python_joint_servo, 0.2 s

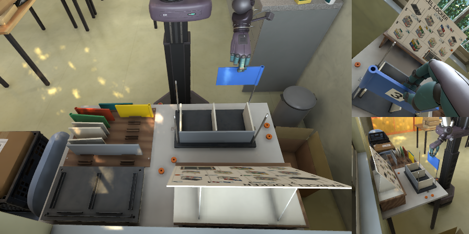R joints -25 44 32 120 76 -50 -40, 396 288 325, 5 0 -100, 100 -2 5, 3, tips 15 38 124, 24 55 126, 6 56 126, -10 43 55, -22 42 51. Torso joints 927. Base. Camera 1058 71 917, -57 -6 -82, -3 100 -6
arm.servo_j([-0.432, 0.760, 0.563, 2.098, 1.318, -0.878, -0.700])
arm.gripper.move(0.003)
arm.move_thumb(0.015, 0.038, 0.124)
arm.move_index(0.024, 0.055, 0.126)
arm.move_middle(0.006, 0.056, 0.126)
arm.move_ring(-0.010, 0.043, 0.055)
arm.move_little(-0.022, 0.042, 0.051)
torso.move(0.927)
base.move(0.000, 0.000, 0.000)

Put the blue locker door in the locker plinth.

arm.servo_j([-0.464, 0.876, 0.520, 2.071, 1.212, -0.910, -0.601])
arm.gripper.move(0.000)
arm.move_thumb(0.017, 0.050, 0.120)
arm.move_index(0.022, 0.049, 0.123)
arm.move_middle(0.006, 0.050, 0.123)
arm.move_ring(-0.010, 0.044, 0.055)
